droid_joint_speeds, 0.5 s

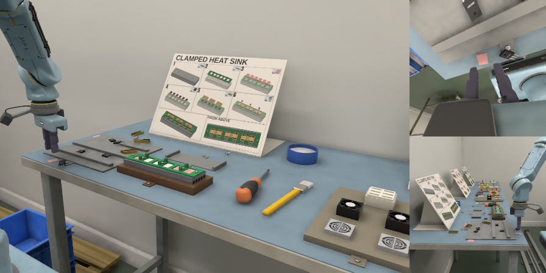R joints -17 14 17 125 -19 48 37, 377 200 38, 0 0 -100, -18 -98 0, 27. Torso joints 356. Base. Camera -156 -639 335, 81 52 -28, 54 -84 2

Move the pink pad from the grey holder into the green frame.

[-0.01, 0.04, -0.01, 0.03, 0.00, -0.07, 0.04, 0.63, 0.000, 0.000, 0.000, 0.000]
